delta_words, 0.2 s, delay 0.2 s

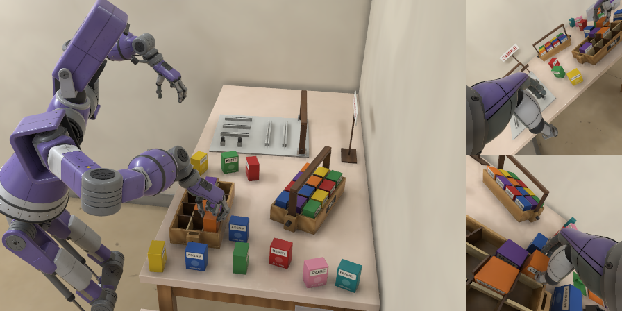R -65 966 1209, 0 100 1, 98 0 -18, 34, tips 16 21 124, 24 70 125, 7 70 125, -10 43 55. L -243 842 1780, 0 100 0, -94 0 35, 74, tips 15 -2 124, 23 -91 125, 6 -91 125, -10 -40 66. Base. Camera 1064, 0 53 85, 100 0 0

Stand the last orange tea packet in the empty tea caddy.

R down 10 tipaway 0 close 15t502520496i499490498m500491497r500500500 L open 1t500500500i500500500m500499500r500500500 B500500500
